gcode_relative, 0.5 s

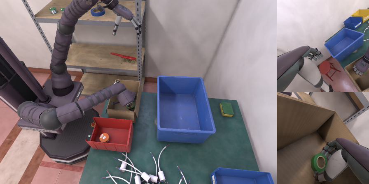R 641 3 24, 14 3 -99, -21 98 0, 57, tips 15 5 140, 21 77 140, 4 77 140, -13 73 136, -27 76 121. L 615 168 467, 0 0 -100, -100 0 0, 114, tips 15 24 137, 21 -109 141, 4 -109 140, -13 -110 136, -28 -111 118. Camera 799 -603 933, -10 62 -78, 99 13 -2

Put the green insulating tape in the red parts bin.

T1 G91 G1 X-0.2 Y0.6 Z49.5 A0.0 B0.0 C0.0 S39.8
T1 M100 (thumb) 0.9 7.4 -0.7
T1 M100 (index) -0.4 -7.3 -0.4
T1 M100 (middle) 0.0 -5.1 0.2
T1 M100 (ring) 0.0 -3.8 0.0
T1 M100 (little) 0.0 -3.8 0.0
